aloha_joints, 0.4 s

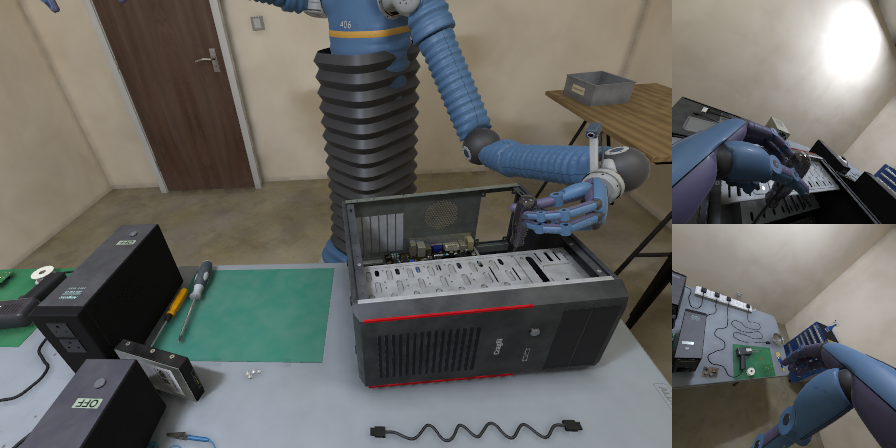R joints 106 19 -83 75 -109 84 -124, 870 12 627, 0 0 -100, 100 0 0, 116, tips 15 -27 139, 23 111 142, 6 111 142, -11 112 137. L joints 1 30 61 82 89 -68 14, 486 884 241, 74 -65 -18, -67 -74 -6, 29, tips 16 -19 146, 24 -63 142, 7 -62 141, -10 -36 58. Torso joints 473. Camera 1057 1096 598, -50 -67 -55, -76 64 -9
[0.016, 0.532, 1.070, 1.433, 1.553, -1.187, 0.248, 0.25, 0.016, -0.019, 0.146, 0.024, -0.063, 0.142, 0.007, -0.062, 0.141, -0.010, -0.036, 0.058, 1.846, 0.331, -1.457, 1.309, -1.907, 1.470, -2.167, 1.00, 0.015, -0.027, 0.139, 0.023, 0.111, 0.142, 0.006, 0.111, 0.142, -0.011, 0.112, 0.137, 0.473]

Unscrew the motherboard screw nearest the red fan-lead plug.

[0.018, 0.534, 1.068, 1.430, 1.552, -1.186, 0.248, 0.12, 0.016, -0.043, 0.145, 0.022, -0.049, 0.137, 0.006, -0.048, 0.135, -0.010, -0.036, 0.058, 1.846, 0.332, -1.457, 1.309, -1.907, 1.470, -2.167, 1.00, 0.015, -0.027, 0.139, 0.023, 0.111, 0.142, 0.006, 0.111, 0.142, -0.011, 0.111, 0.137, 0.473]
